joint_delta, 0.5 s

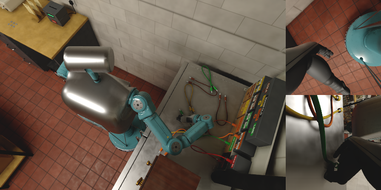R joints -46 49 45 91 107 -100 -158, 165 -494 1060, 48 26 -84, -49 87 0, 12, tips 18 28 106, 17 66 107, 6 43 74. L joints 5 6 -33 26 17 -39 26, 93 230 658, -75 -4 -66, -65 -16 75, 96, tips 15 12 123, 21 -106 124, 4 -106 125. Torso joints 525. Base. Camera -243 -420 2282, 33 20 -92, 42 -91 -5

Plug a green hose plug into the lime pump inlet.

R514561455515501476481501t500500500i500500500m500500500 L499500500502500499501500m500500500
